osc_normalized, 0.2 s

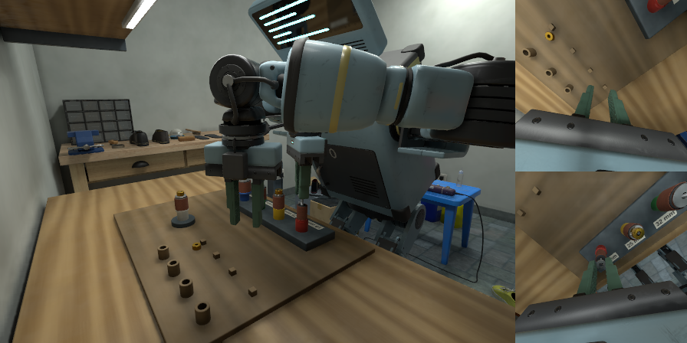R 401 138 122, 1 -2 -100, -46 -89 1, 17. L 575 189 128, 0 0 -100, -61 79 0, 28. Base. Camera 780 526 308, -55 -80 -25, -82 57 -3

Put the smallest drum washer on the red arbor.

[0.000, 0.002, -0.062, 0.000, 0.000, 0.000, 0.82, 0.000, 0.000, 0.000, 0.000, 0.000, 0.000, 0.50, 0.000, 0.000, 0.000]
